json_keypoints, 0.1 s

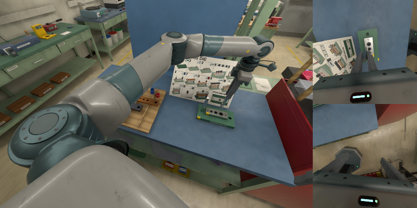R 439 -284 232, 0 0 -100, 0 -100 0, 128. L 736 75 178, -1 0 -100, -92 -38 1, 18. Base. Head 42 48. Camera 115 51 643, 49 45 -75, 67 -74 0
{"right": {"points": [439.5, -283.8, 352.4, 439.4, -209.8, 232.5, 439.4, -357.8, 232.4]}, "left": {"points": [736.5, 74.8, 298.1, 718.3, 67.8, 178.2, 752.9, 82.3, 178.0]}, "base": [0.0, 0.0, 0.000], "head": [0.734, 0.844]}

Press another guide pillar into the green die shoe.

{"right": {"points": [439.3, -283.9, 352.5, 439.1, -209.9, 232.5, 439.1, -357.9, 232.5]}, "left": {"points": [737.0, 17.6, 286.3, 727.5, 13.5, 166.3, 746.0, 21.2, 166.3]}}
